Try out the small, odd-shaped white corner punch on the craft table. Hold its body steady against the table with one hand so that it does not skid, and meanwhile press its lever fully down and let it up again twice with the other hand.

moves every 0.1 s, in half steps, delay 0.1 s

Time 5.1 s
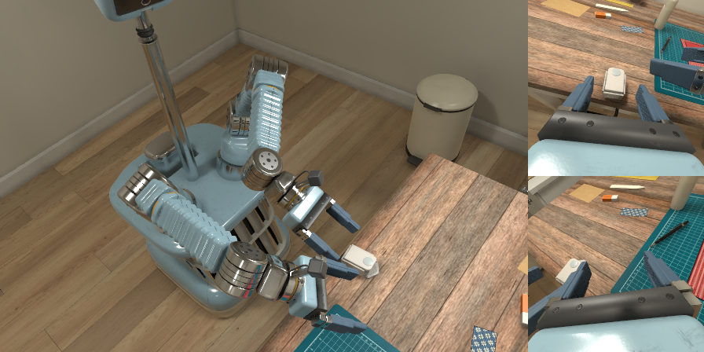C547 R520686339584554498497500400094e417666398 L519690371569550448440500420070e482658482

R547506555 L522530487
R542512548 L516524490
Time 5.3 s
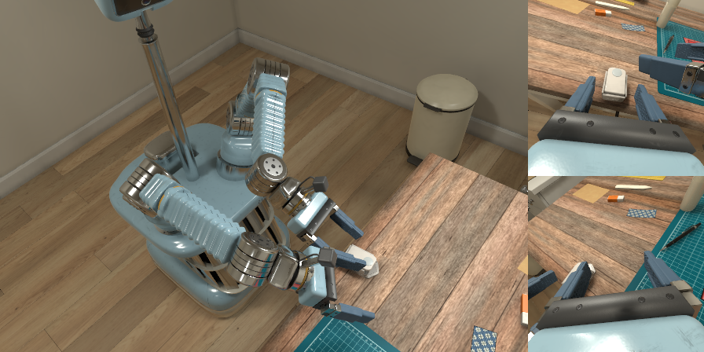C547 R525686344584554498497500400094e418665400 L521694369569550448440500420070e483660480

R532520540 L511516493500500500466
R518520525
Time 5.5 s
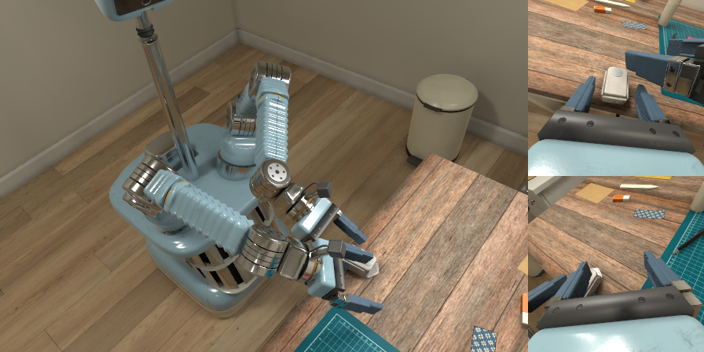C547 R529688348584554498497500400094e419664402 L523696368569550448440500420064e483661479

R507518513
hold
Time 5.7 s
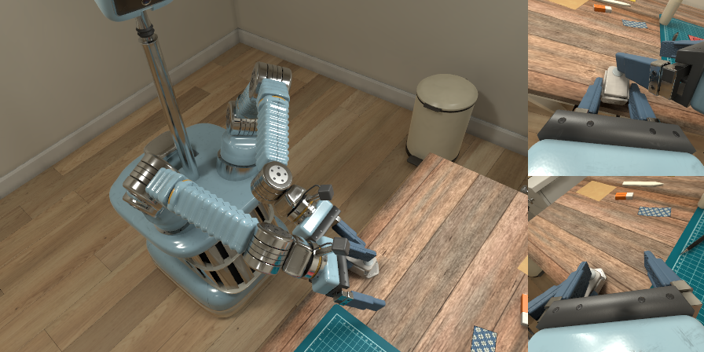C547 R530690350584554498497500400094e419664403 L523697368569550448440500420046e484661478

hold
hold
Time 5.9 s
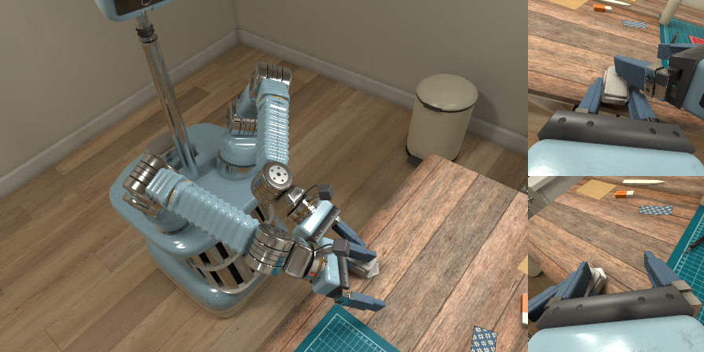C547 R531691351584554498497500400094e419664403 L523697368569550448440500420046e484661478

R498514502 L500498502
R498528502
R498542500498500502500 L500500502
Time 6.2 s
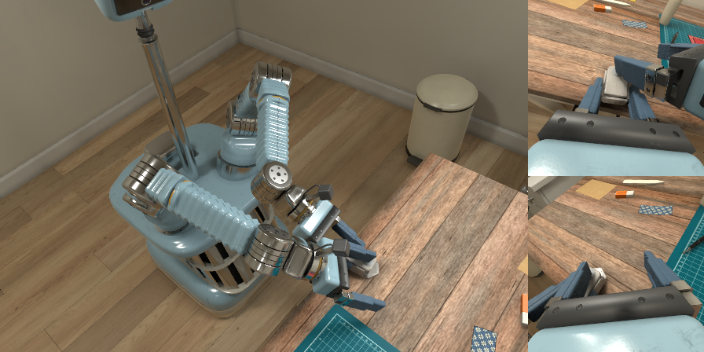C547 R531691351584554498497500400094e419663403 L523697368569550448440500420046e484661478

R502550498
R502548500
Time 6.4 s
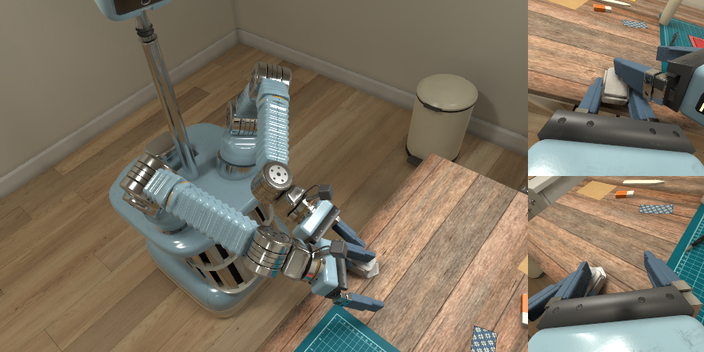C547 R530693351585553498497501400094e418663402 L523697368569550448440500420046e484662478

hold
hold
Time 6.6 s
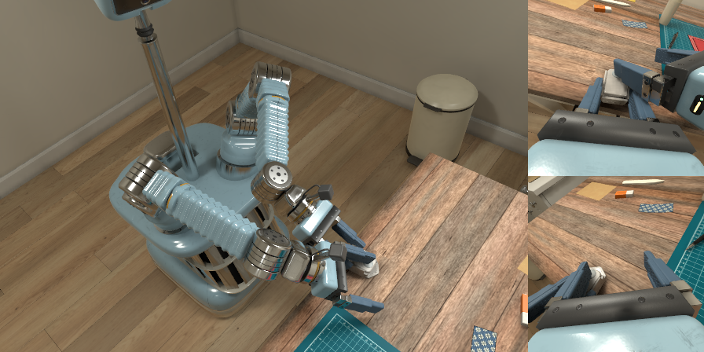C547 R530694351586551498496503400094e418664402 L523697368570550448440500420046e484662478

hold
hold
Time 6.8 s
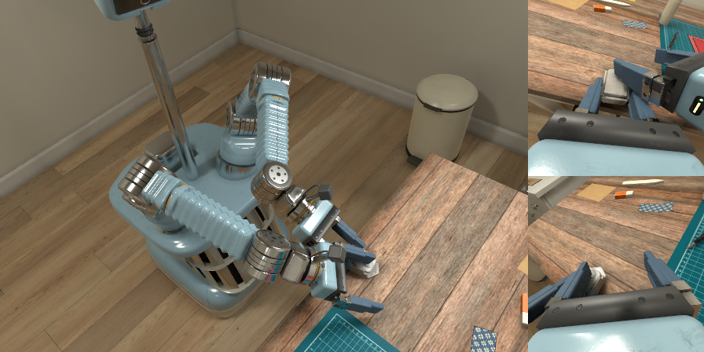C547 R530694351586551499496504400094e417664401 L523697368570550448440500420046e484662478

R500542500
R500544500
hold
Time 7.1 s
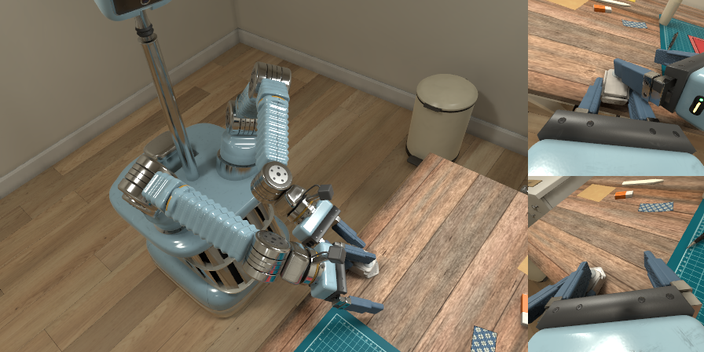C547 R530694351586550499496505400094e417664401 L523697368570550448440500420046e484662478

hold
R500526500
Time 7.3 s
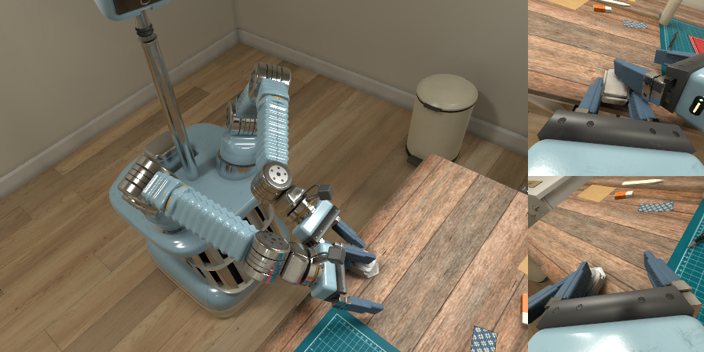C547 R530694351587550499496505400094e417664401 L523697368570550448440500420046e484662478

R500506502
R500490502
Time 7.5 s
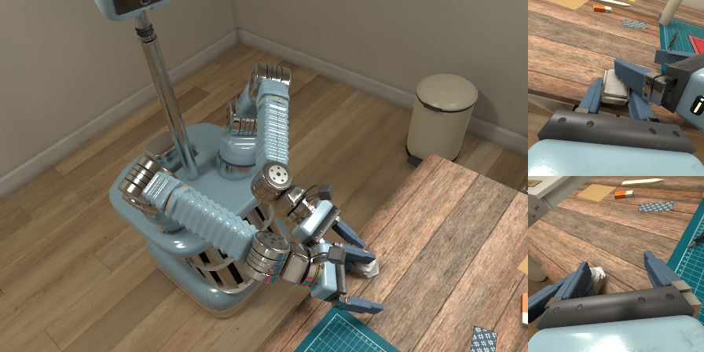C547 R530694351586551499496505400094e417664401 L523697368570550448440500420046e484662478

R500480502
R502486500
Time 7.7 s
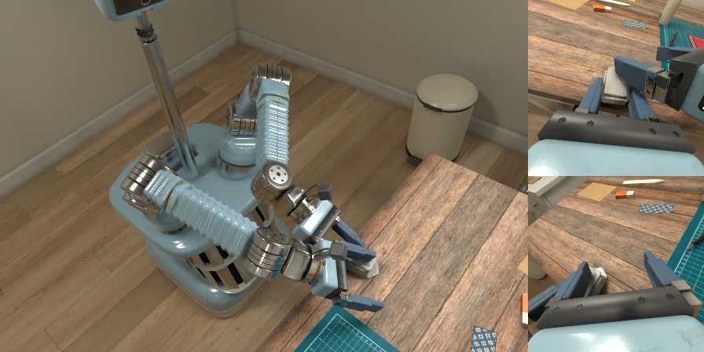C547 R530692351585553499497503400094e418664402 L523697368570550448440500420046e484662478

R502492502
R498512502
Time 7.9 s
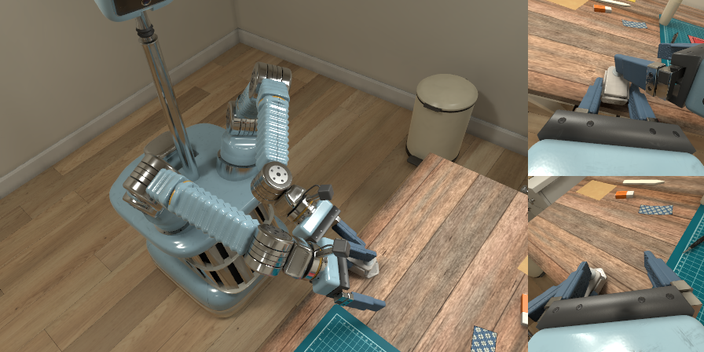C547 R531691351584554498497501400094e419664403 L523697368570550448440500420046e484662478

R498532502
R498542502
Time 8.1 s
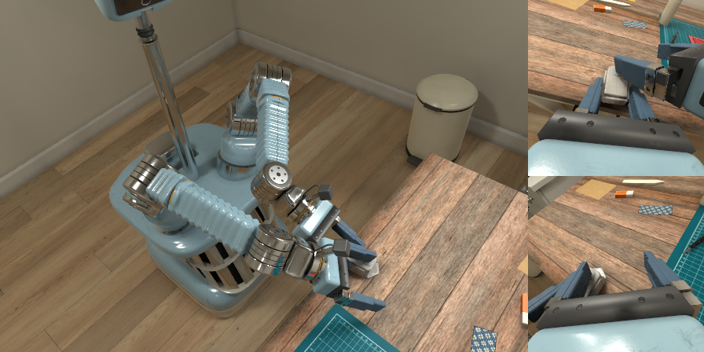C547 R531692351584554498497500400094e419664403 L523697368570550448440500420046e484662478

R500554500
R500550500
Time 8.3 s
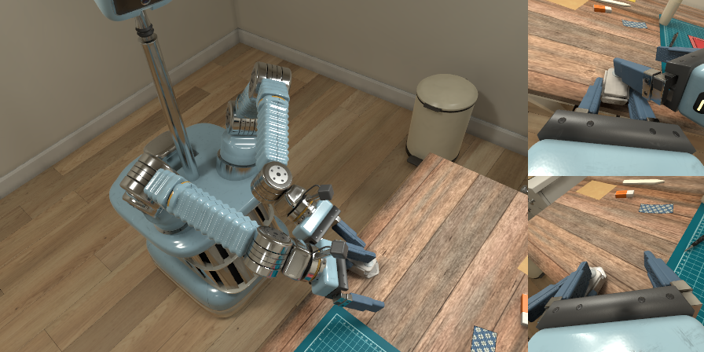C547 R530693351585553498497502400094e418663402 L523697368570550448440500420046e484662478

R500544500
hold
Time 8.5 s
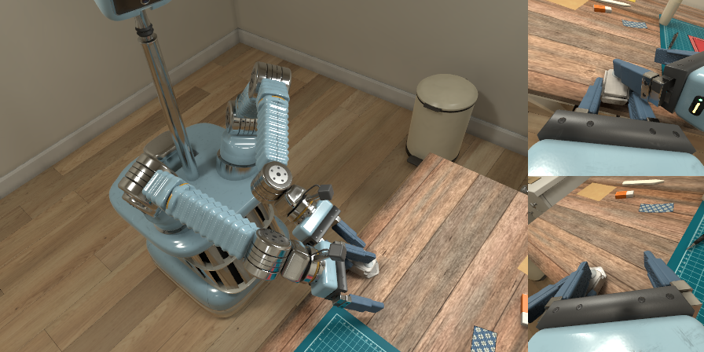C547 R530694351586551498496503400094e417663402 L523697368570550448440500420046e484662478

hold
hold
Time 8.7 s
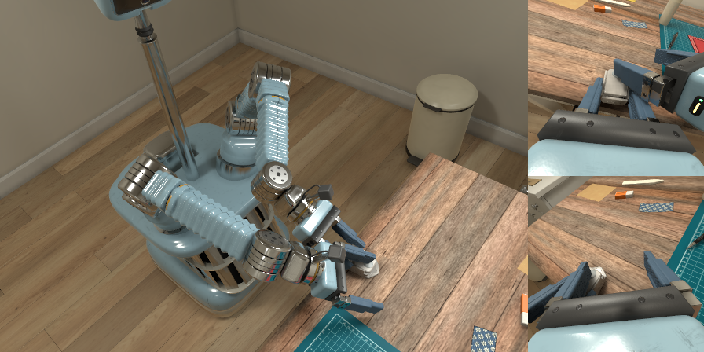C547 R530694351586550499496504400094e417664401 L523697368570550448440500420046e484662478

R500524500
R500506500
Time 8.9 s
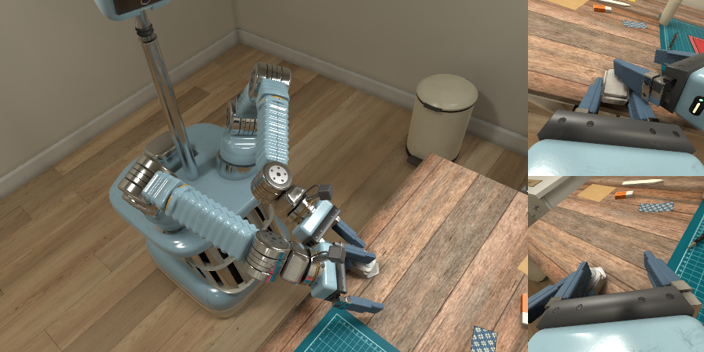C547 R530694351586550499496505400094e417664401 L523697368570550448440500420046e484662478

R500488500
R500474500
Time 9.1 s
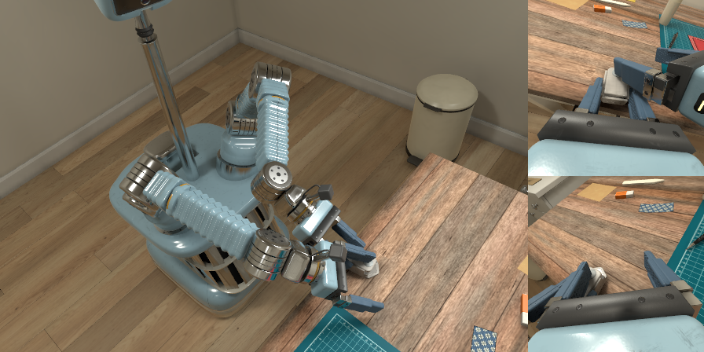C547 R530692351585552499496504400094e418664402 L523697368570550448440500420046e484662478

R495460497
R489442496 L500500502500500500526
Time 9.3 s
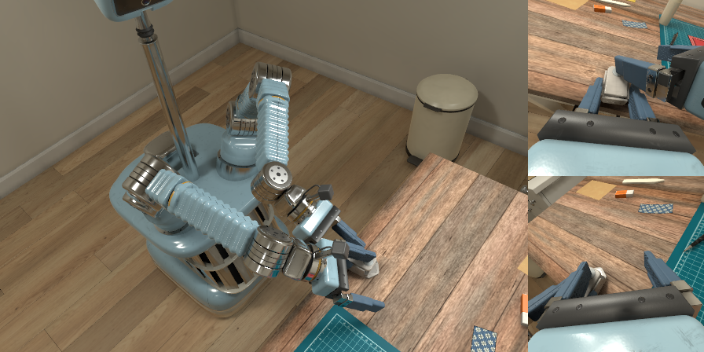C547 R530691351584554498497502400094e419664402 L523697368570550448440500420046e484662478

R471438490 L500498502
R460442485 L498494502500500500540
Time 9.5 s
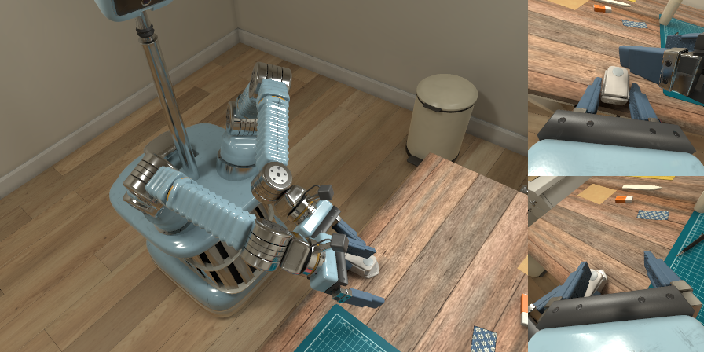C547 R529685350584555498497500400094e420664403 L523697368570550448440500420057e484662478

R446448477 L490488510
R441458474 L477480517500500500515
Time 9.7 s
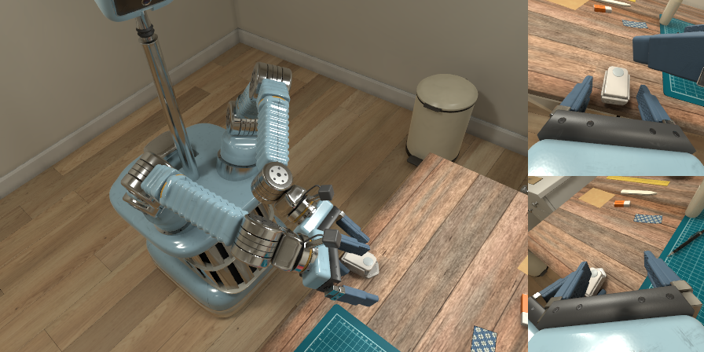C547 R525680348584555497497500400094e418663403 L523697368570550448440500420086e484662478

R441466474 L463468529
R443474476 L451454538
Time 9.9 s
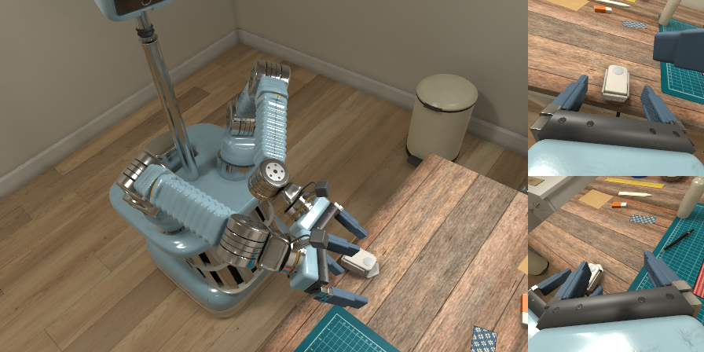C547 R519677345584555497497500400094e416662403 L521695369570550448440500420094e483660479

R455482481 L444444543
R464486486 L446442543
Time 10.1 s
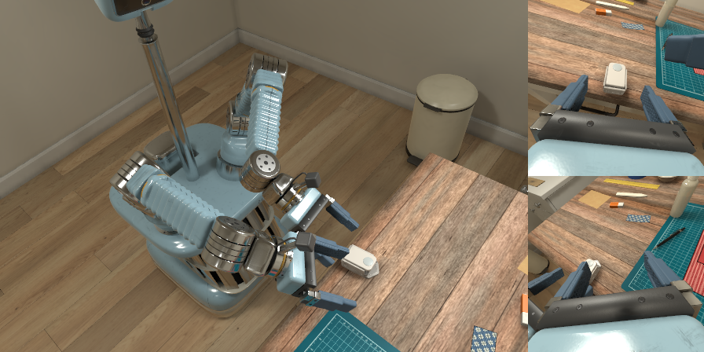C547 R514675343584555497497500400094e413661402 L516691373570550448440500420094e482658482

R480492494 L453446537
L461452529
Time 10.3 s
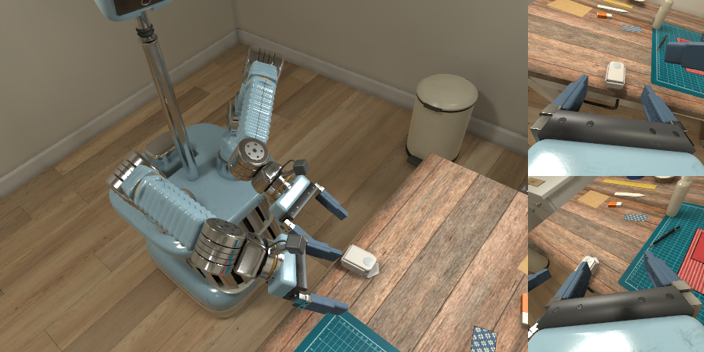C547 R511674342584555498497500400094e411661402 L511685377570550448440500420094e480655486

L477468517
hold
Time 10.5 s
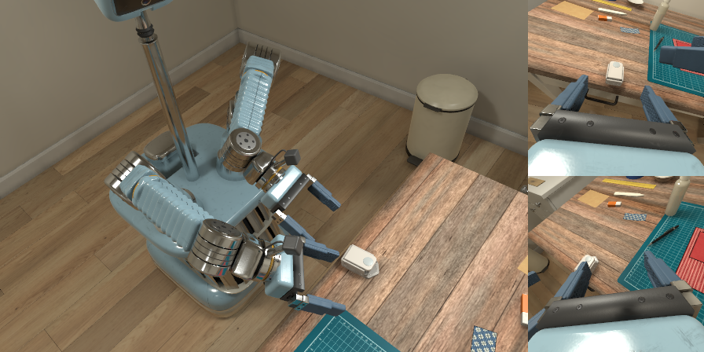C547 R510674341584555498497500400094e411661402 L508681379570550448440500420094e479653489

hold
hold
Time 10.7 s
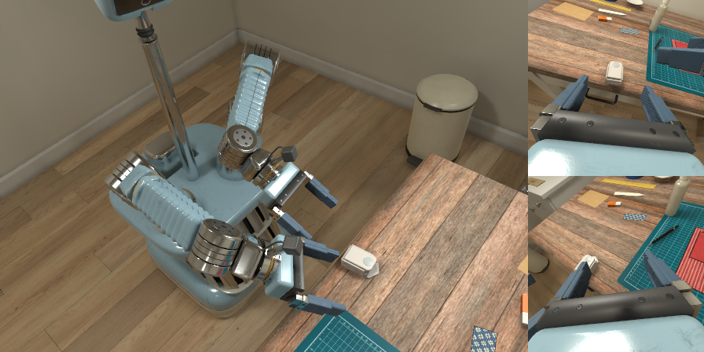C547 R511674341584555497497500400094e411661402 L507680380570550448440500420094e478653489

R500496502
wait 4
R501498504
hold
hold
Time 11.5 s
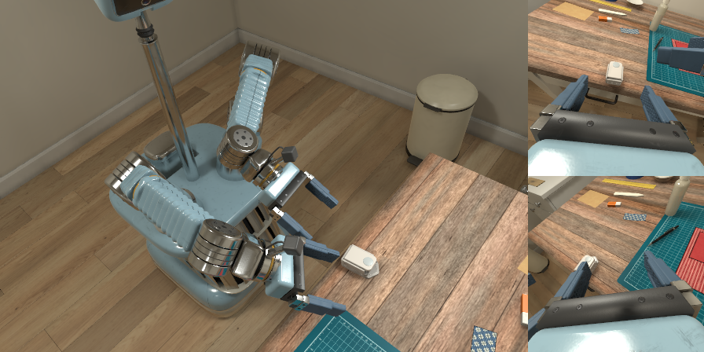C547 R511674341584555497497500400094e411661402 L507681380570550448440500420094e478653489

hold
hold
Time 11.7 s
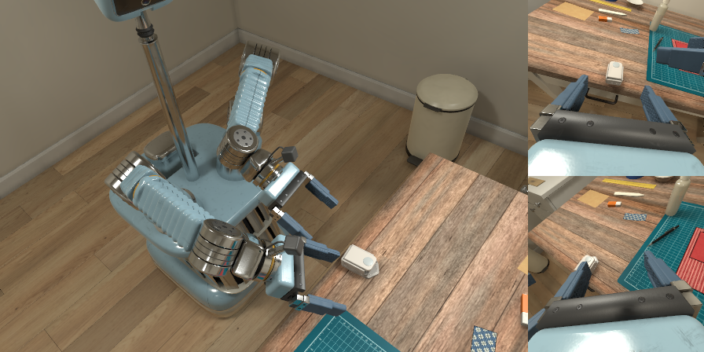C547 R511674341584555497497500400094e411661402 L507681380570550448440500420094e478653489

hold
hold
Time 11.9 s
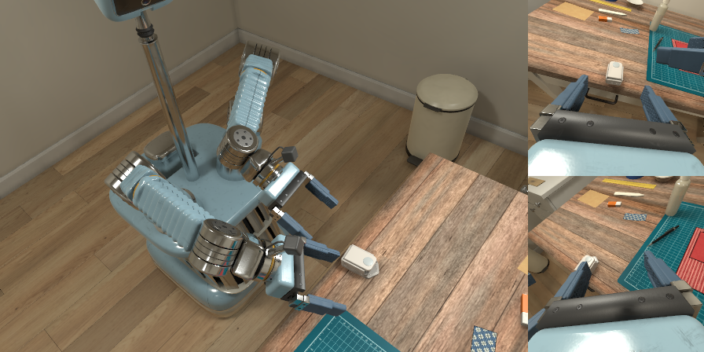C547 R511674341584555497497500400094e411661402 L507681380570550448440500420094e478653489

hold
hold
